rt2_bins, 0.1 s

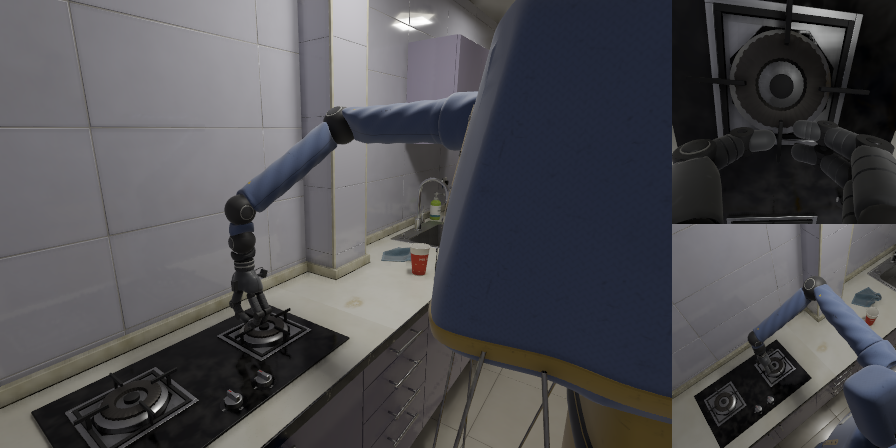R 767 -130 65, -6 4 -100, -98 19 6, 19, tips 0 -22 158, 15 19 160, -15 20 160. Base. Camera 72 657 637, 43 -87 -25, -90 -44 -1

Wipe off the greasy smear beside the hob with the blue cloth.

0 127 122 140 128 128 128 223 128 128 128 128 128 128 128 128 128 128 128 128
